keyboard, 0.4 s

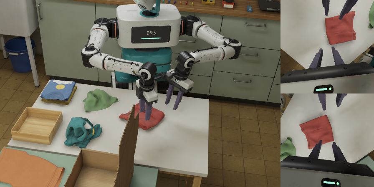R 60 1091 1330, 0 99 12, 43 11 -90, 46. L 190 1088 1402, -16 99 1, -74 -13 66, 39. Base. Camera 1184, 2 59 81, 100 -3 0

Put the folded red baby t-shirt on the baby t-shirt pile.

R> d11 f8 s3 i4 q12 l1 x3 L> a33 f9 w3 q1 j2
